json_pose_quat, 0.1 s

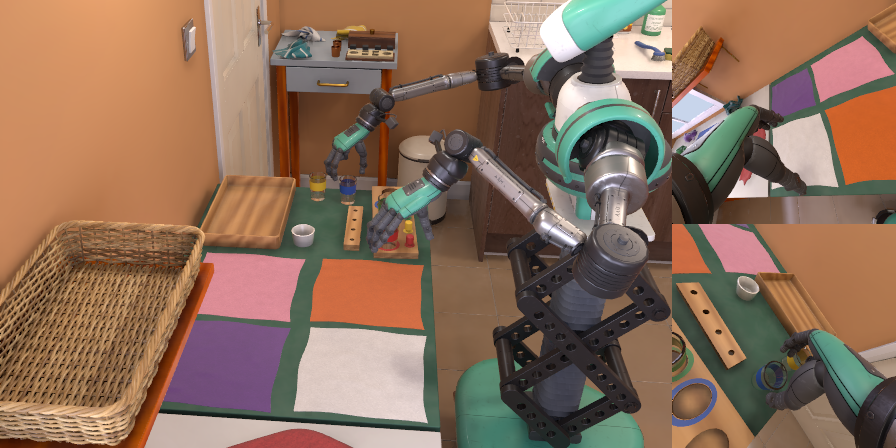R 579 -278 874, 0 0 -100, 88 48 0, 69, tips 15 4 124, 24 89 125, 6 89 125, -10 40 66, -22 39 59. L 426 305 1035, 0 0 -100, -95 -30 0, 96, tips 15 12 123, 21 -106 124, 4 -106 125, -13 -107 122, -28 -104 102. Base. Camera 437 1499 1782, 8 -85 -52, -99 -10 1
{"right": {"position": [0.579, -0.278, 0.874], "rotation": [0.001, -0.509, -0.861, -0.002], "gripper": 0.069, "thumb": [0.015, 0.004, 0.124], "index": [0.024, 0.089, 0.125], "middle": [0.006, 0.089, 0.125], "ring": [-0.010, 0.040, 0.066], "little": [-0.022, 0.039, 0.059]}, "left": {"position": [0.426, 0.305, 1.035], "rotation": [0.002, -0.806, 0.592, 0.000], "gripper": 0.096, "thumb": [0.015, 0.012, 0.123], "index": [0.021, -0.106, 0.124], "middle": [0.004, -0.106, 0.125], "ring": [-0.013, -0.107, 0.122], "little": [-0.028, -0.104, 0.102]}, "base": [0.000, 0.000, 0.000]}

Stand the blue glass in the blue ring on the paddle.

{"right": {"position": [0.579, -0.279, 0.870], "rotation": [-0.003, -0.505, -0.863, -0.004], "gripper": 0.067, "thumb": [0.015, 0.008, 0.124], "index": [0.024, 0.088, 0.125], "middle": [0.006, 0.088, 0.125], "little": [-0.021, 0.039, 0.059]}}
